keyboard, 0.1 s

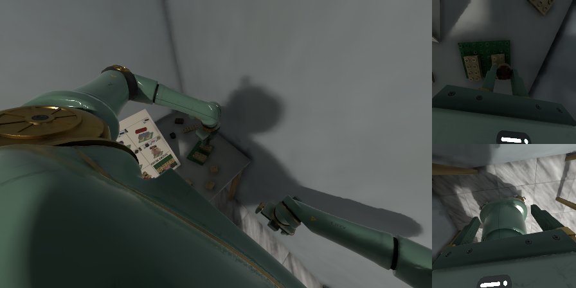R 227 680 88, 0 100 0, 77 0 -64, 110. L -46 578 434, -13 98 12, 68 0 73, 30. Base. Head 40 54. Camera 1404, 0 81 58, 100 0 0

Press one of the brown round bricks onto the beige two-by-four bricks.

L> d2 s4 x30
